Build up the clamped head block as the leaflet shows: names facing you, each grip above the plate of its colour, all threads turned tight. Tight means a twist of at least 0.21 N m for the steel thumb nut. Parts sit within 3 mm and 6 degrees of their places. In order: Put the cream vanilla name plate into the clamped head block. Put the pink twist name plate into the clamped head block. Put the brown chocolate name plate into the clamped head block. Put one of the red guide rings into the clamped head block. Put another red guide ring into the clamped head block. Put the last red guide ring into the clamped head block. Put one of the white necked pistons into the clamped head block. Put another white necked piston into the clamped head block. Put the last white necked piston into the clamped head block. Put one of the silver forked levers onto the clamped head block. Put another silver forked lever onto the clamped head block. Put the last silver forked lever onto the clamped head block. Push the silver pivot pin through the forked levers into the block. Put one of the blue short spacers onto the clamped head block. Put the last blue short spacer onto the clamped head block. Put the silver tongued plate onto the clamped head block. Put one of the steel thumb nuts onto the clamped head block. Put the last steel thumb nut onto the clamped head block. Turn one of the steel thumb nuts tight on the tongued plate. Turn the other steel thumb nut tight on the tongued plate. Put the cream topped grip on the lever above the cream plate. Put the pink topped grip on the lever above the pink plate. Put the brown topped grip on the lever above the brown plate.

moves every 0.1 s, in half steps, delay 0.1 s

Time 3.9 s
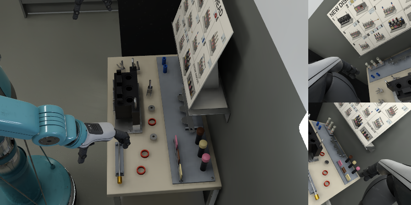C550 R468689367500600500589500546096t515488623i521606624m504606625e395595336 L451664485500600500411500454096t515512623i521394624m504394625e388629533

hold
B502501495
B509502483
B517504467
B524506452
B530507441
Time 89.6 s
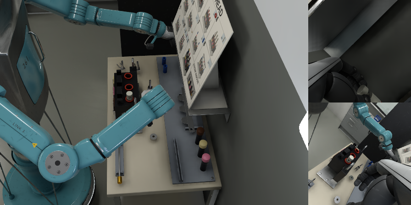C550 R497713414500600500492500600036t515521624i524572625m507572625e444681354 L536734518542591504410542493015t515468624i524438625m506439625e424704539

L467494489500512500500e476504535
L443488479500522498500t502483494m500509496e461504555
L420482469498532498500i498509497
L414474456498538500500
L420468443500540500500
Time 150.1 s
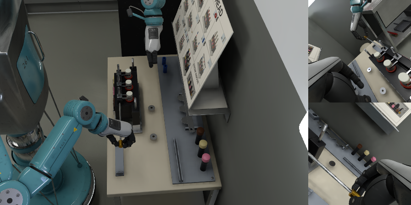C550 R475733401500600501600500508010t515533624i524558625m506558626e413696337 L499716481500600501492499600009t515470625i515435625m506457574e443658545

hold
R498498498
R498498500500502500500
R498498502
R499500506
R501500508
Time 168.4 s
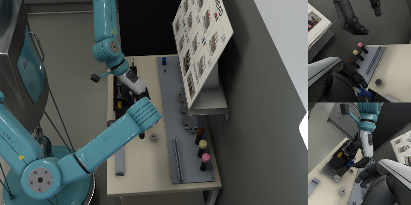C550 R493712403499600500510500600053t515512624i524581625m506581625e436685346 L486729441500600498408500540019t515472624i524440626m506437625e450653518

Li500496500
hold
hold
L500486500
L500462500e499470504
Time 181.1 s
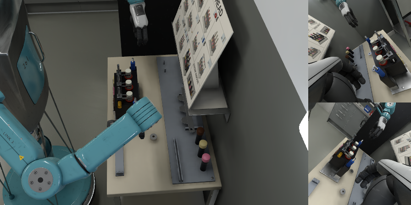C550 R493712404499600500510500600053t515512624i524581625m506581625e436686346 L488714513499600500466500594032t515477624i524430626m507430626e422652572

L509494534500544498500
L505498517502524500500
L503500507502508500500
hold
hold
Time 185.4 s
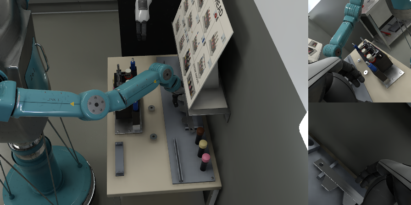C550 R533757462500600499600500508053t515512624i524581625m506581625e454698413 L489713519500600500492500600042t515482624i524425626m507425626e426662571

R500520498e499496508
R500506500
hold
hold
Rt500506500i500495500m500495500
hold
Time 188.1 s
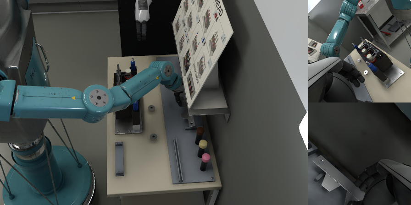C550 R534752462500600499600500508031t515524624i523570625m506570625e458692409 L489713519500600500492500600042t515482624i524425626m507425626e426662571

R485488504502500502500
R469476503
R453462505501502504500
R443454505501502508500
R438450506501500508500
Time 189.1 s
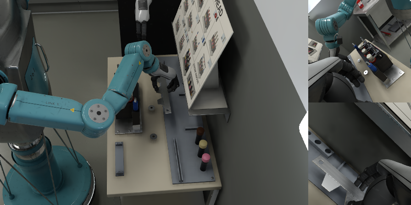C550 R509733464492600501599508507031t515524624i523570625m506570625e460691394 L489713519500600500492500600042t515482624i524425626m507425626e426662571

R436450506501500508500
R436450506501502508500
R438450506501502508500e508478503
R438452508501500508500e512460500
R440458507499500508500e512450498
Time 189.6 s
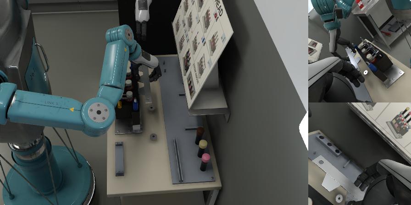C550 R492721466486599502599514507031t515524624i523570625m506570625e461687392 L489713519500600500492500600042t515482624i524425626m507425626e426662571

R444472505499500508500e511450498
R465496505e507468497
R488516502e503488496
R500514500e500498498
R500504500e500498500
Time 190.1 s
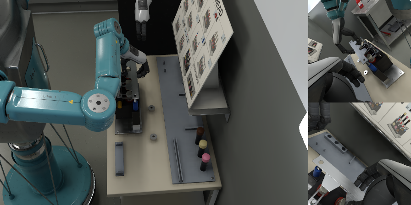C550 R482718467483598502598517507031t515524624i523570625m506570625e463678391 L489713519500600500492500600042t515482624i524425626m507425626e426662571

hold
hold
R500504500
R500508500
R500510498498502500500
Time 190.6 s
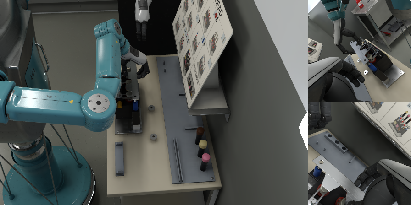C550 R482719467482598502598518507031t515524624i523570625m506570625e463678391 L489713519500600500492500600042t515482624i524425626m507425626e426662571

R502508500
R500508500500500500500
R500506500
hold
R500500500
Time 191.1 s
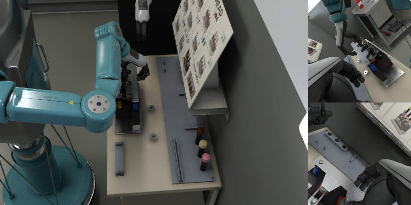C550 R482721467482598501598518506031t515524624i523570625m506570625e463679391 L489713519500600500492500600042t515482624i524425626m507425626e426662571

hold
hold
R500512500
R500522500
R500522500
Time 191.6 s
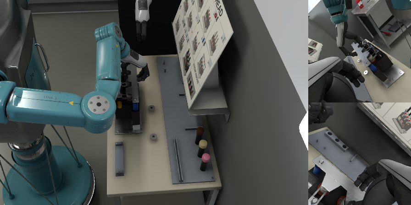C550 R482723467482598501598518506031t515524624i523570625m506570625e463680391 L489713519500600500492500600042t515482624i524425626m507425626e426662571

R500514500
R500506500
hold
hold
R500502500t501509498i500495499m500495499
Rt499500500i500499500m500499500
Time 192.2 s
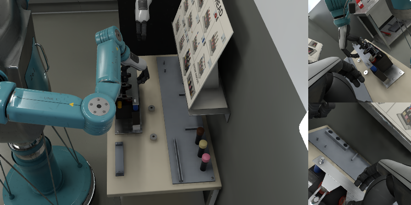C550 R482726467482598501598518506031t515524624i523570625m506570625e462682391 L489713519500600500492500600042t515482624i524425626m507425626e426662571

Rt500499500i500501500m500501500
Rt500499500i500502500m500502500
Rt500498500i500503500m500503500
Rt500497500i500504500m500503500
Rt500492500i500505500m500505500
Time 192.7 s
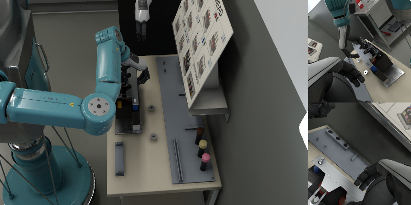C550 R482726467482598502598518506034t515522624i523572625m506572625e462682391 L489713519500600500492500600042t515482624i524425626m507425626e426662571

Rt501492500
Rt501493500
Rt501499500
R500486498t500501500 L502504488500502498500
R500462498500498500500t500502500 L505514466498506498500
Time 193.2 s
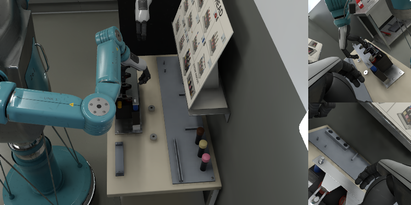C550 R482726467482598501598518506048t515514624i523577625m506577625e462682391 L489713519500600500492500600042t515482624i524425626m507425626e426662571

R505454481500484498500 L511526441497512495500
R513466454501460496500 L517534420497516493500
R519480432503442494500 L517540405497518493500e548516451
R520486424503436494500 L518544402497520493500e549520443
R520492426503436494500 L517550405495520493500e546528438
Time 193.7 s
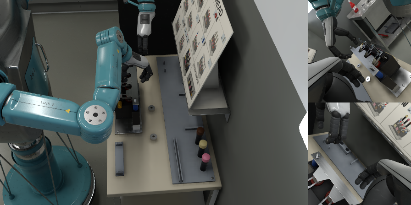C550 R485718458485599498594515531046t515516624i523577625m506577625e462678379 L493720502504600498504502600042t515482624i524425626m507425626e434665563

R519492428503436492500 L516558411493520493500e540536438
R520494426505434493500 L515566417495520493500
R520494424505434495500 L514574423495520493500
R522492423505436497500 L514578427495518493500
R522492425505436497500 L513582433495518493500
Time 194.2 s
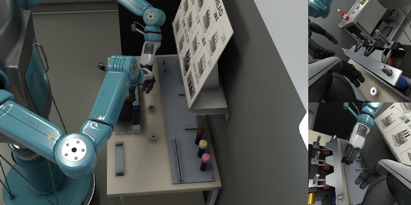C550 R490716440493600495565508576046t515516624i523577625m506577625e453678354 L497734480508599493521505598042t515482624i524425626m507425626e445676545

R520494424507434495500 L511574441495518493500
R520494424507434495500 L507560453495514495500
R519494432505440497500 L505538468497508495500
R514496448502452498500 L502518486
R509496467502468498500
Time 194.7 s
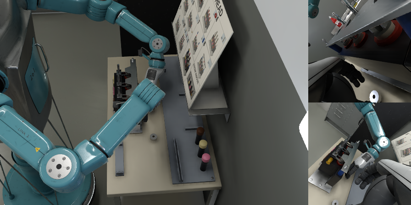C550 R496714418499600499507501600046t515516624i523577625m506577625e448678347 L500754464511598486536509593042t515482624i524425626m507425626e449688526

R504498486
R501500496500496500500
hold
hold
R500502500e500490498 Le503492496
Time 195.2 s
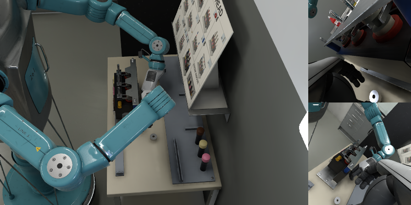C550 R497713414499600501492499600046t515516624i523577625m506577625e448679347 L500754464512598486536508593042t515482624i524425626m507425626e449689526

Re498486500 L500502500e500490490
Re495486503 Le495490479
R500502500e495484505 Le492490472
Re493480505 Le489486466
Re493478505 L500502500e488484460
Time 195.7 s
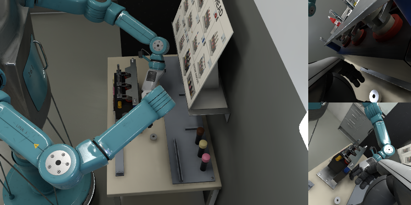C550 R497713414499600500492500600046t515516624i523577625m506577625e447675348 L500754464512598486536509593042t515482624i524425626m507425626e448686522

Re493478505 Le489484456
R500500500e495482505 L500500500e490486458
Re495486503 L500498500e493488467
hold
hold
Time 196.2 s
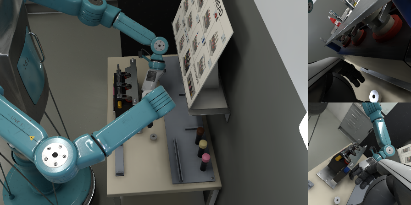C550 R498713414499600500492500600046t515516624i523577625m506577625e446670349 L500754464512598486536509593042t515482624i524425626m507425626e445682512

hold
hold
hold
hold
R500498500 L500498500
Re503506496 Le504506523
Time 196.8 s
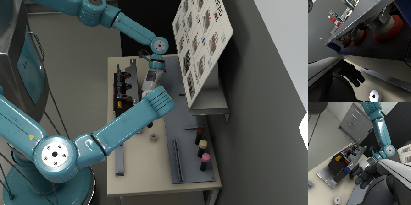C550 R497713414499600500492500600046t515516624i523577625m506577625e446670349 L500754464512598486536508593042t515482624i524425626m507425626e445682512

R498498500e505514495 Le510512540
Re507520495 Le513514545
Re507520495 Le512514540
R500500500e507518497 Le509514530
Re507514497 L500500500e507512519
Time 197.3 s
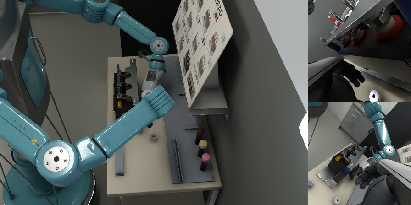C550 R497713414499600500492500600046t515516624i523577625m506577625e447674348 L500754464512598487536508593042t515482624i524425626m507425626e447685520

Le505506509
hold
hold
hold
hold
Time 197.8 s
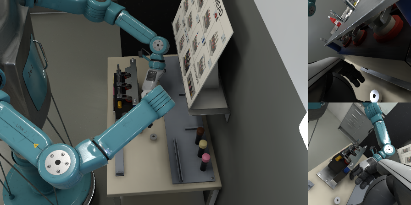C550 R497713414500600500492500600046t515516624i523577625m506577625e447675348 L500754464512598487536508593042t515482624i524425626m507425626e448686523

L500516500
L500530502500502500500
L500534502
L500530500500500500500
L500528500
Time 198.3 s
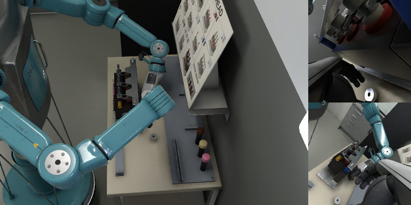C550 R497713414499600500492500600046t515516624i523577625m506577625e447676348 L500759464512598486537509592042t515482624i524425626m507425626e447689520

L500524500
L500514500
hold
hold
Lt500496500i500503500m500503500
Lt500494500i500505500m500506500
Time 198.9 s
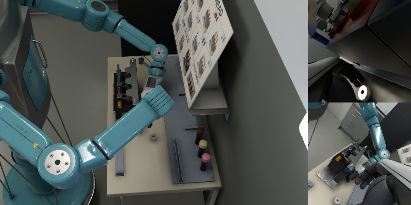C550 R497713414499600500492500600046t515516624i523577625m506577625e447676348 L500763464512598486537508593042t515482624i524425626m507425626e446692516

R502500500 Li500505500
Li500506500m500506500
Lt501495500i500506500m500506500
Li500506500m500506500
Lt501495500i500506500m500506500
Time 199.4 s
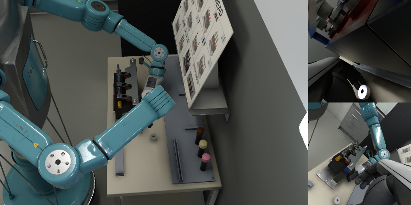C550 R497713414499600500492500600046t515516624i523577625m506577625e447676348 L500763464512598487537508593030t514477624i524432626m507433626e447691516

Lt501495500i500506500m500506500
L498504500t501495500i500506500m500506500
Lt501498499i500501499m500502499
Lt501489497i499504498m499505497
Lt502480494i499508497m499508495
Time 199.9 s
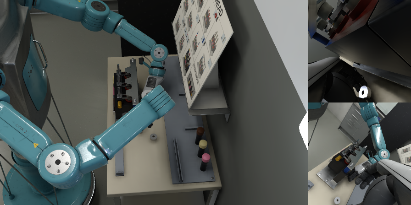C550 R497713414499600500492500600046t515516624i523577625m506577625e447676348 L500763464512598487537508593022t514476625i524439626m507439626e447691516

Lt503474492i498511496m499511495
L498496498
L498486498i498511496
L500476500t503477493
L500470502
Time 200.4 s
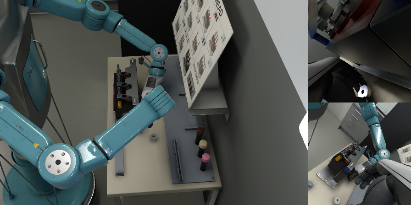C550 R497713414499600500492500600046t515516624i523577625m506577625e447676348 L500762464512598487537508593018t515473624i524439625m506440625e447691517

L500468500
L500468500
L500480500
hold
hold
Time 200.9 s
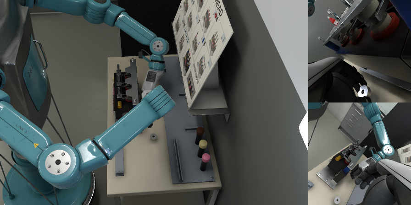C550 R497713414499600500492500600046t515516624i523577625m506577625e447676348 L500755464512598486537508593018t515473624i524439625m506440625e447688523

R503522507498498500500t500502500i500499500m500498500 L501484504500486502500e501484531
R505546517498496500500t500506500 L503464509500468502500e498468564
R508570528500494500500t500502500m500499500 L502444514500452500500
R509584532500492500500t500506499i500498500m500497499 L501432516500442500500
R509592532500490500500t500499500i500499500m500500501 L501426516500438502500
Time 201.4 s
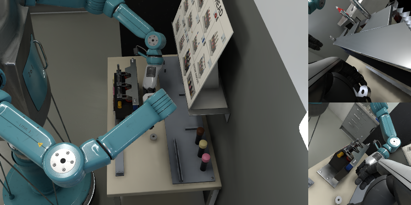C550 R499722417499600500489500599041t516519624i523576625m506575625e449679351 L501748466514598490517508598018t515473624i524439625m506440625e447682534

R509592534500490498500 L501426516498436502500e494400550
R509584530500492498500m500501501 L500432514498442502500e496382526
R508574526500494498500 L500440512498448502500e496372497
R506562523500494498500 L500446510500452502500e496376475
R505548517498494500500 L500450510500456502500e492404476
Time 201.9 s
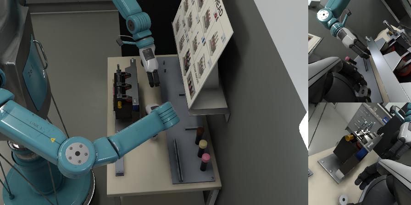C550 R501745425500600500482500598041t515519624i523575625m506575626e451689362 L501730470517598498463509593018t515473624i524439625m506440625e445654544

R504536513 L500452512499460504500e488448496
R502528512500498498500 L502450512499458504500e487484518
R501518506 L504440515500446502500e486492524
R502506502 L506430515500438500500e489478506
R500498500500500500500 L505426517500434498500
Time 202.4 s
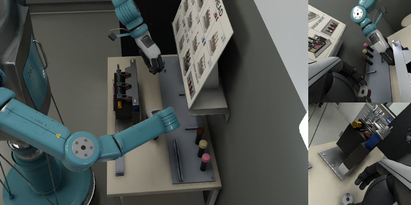C550 R502754429500600500478500598041t515519624i523575625m506575626e452693368 L501718474515599504433508574018t515473624i524439625m506440625e442640545

R500500498 L499436516500434500500
L495446519500436502500
R500500500 L486464522500436502500e499466469
L478482525502434502500e502470464
L471498528502434502500e504478464
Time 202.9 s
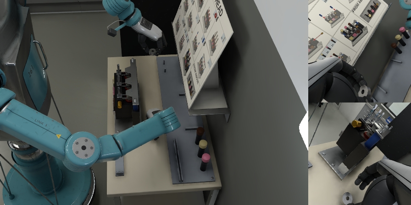C550 R502754429500600500478500598041t515519624i523575625m506575626e452693368 L501701480510599512402508517018t515473624i524439625m506440625e440631541

L463518531500436500500e507490467
L457532532500436500500
L450542533500434502500
L450546533502436502500
L455550531502442502500t501477493i498512496m499509496e516518474
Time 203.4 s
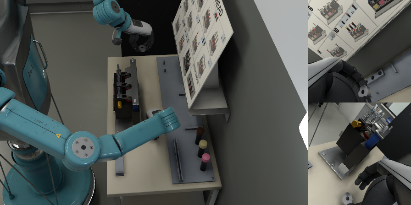C550 R502754429500600500478500598041t515519624i523575625m506575626e452693369 L491704487503599515407508464018t515473624i524439625m506440625e442630533

L461552526500452502500e515522480
L477544515500472502500e514526488
L491532505
L498516500
hold
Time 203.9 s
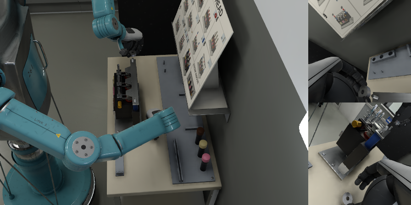C550 R502754429500600500478500598041t515519624i523575625m506575626e452693369 L482716493496599514429507430018t514472624i524439625m506440625e446635529

hold
R500514502 L500506498500500498500
R500528502 L501510496e506518499
R500532502 L499510496e507524505
R500528500 L500508498e505520505
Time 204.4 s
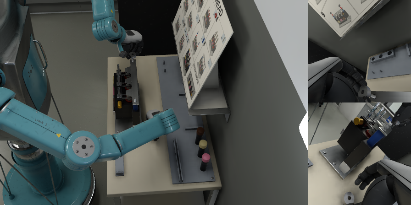C550 R502757429500600500478500598041t515519624i523575625m506575626e452694370 L482718493497599515429508430018t514472624i524439625m506440625e447637529

R500524500 L500508500e504514503
R500524500 L500508500
R500514500
hold
hold
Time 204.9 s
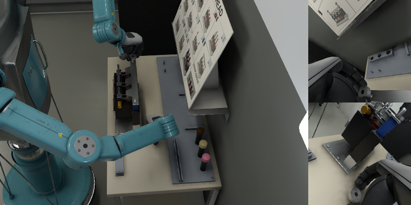C550 R502764429500600500478500598041t515519624i523575625m506575626e452697372 L482720492497599515429508430018t514472624i524439625m506440625e448641530

hold
Rt500505500i500497500m500494499
hold
Ri500497501
Rt500504500i500497500m500496500
R502500500t500504500i500496500m500496500
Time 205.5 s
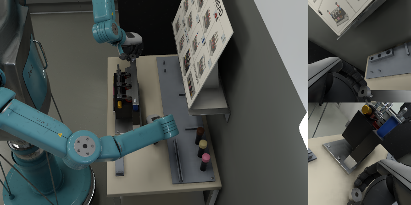C550 R502764429500600500478500598033t516523624i523572625m506570625e452697372 L482720492497599515429508430018t514472624i524439625m506440625e448641530

Ri500495500m500496500
Rt499504500m500496500
Rt499504500i500496500m500496500
Rt500504500i500495500m500496500
Rt500499500m500501500
